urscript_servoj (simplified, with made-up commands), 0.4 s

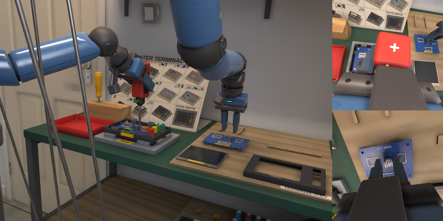R joints -2 29 58 0 -74 1, 651 -196 61, 21 1 -98, 2 -100 0, 27. L joints -34 -12 119 -28 -60 33, 488 50 200, 80 -6 -59, -7 -100 -1, 46. Torso joints 822. Base. Camera -306 -431 357, 87 43 -25, 46 -89 4
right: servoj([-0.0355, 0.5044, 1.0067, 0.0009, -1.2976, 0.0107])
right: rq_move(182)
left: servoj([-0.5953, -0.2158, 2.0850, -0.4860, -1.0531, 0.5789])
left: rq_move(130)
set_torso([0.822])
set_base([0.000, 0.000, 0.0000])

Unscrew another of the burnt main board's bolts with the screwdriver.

right: servoj([-0.0346, 0.5091, 0.9935, 0.0015, -1.2902, 0.0097])
left: servoj([-0.3252, -0.3063, 2.1811, -0.2537, -0.9651, 0.2932])
left: rq_move(156)
set_base([0.000, 0.000, 0.0003])
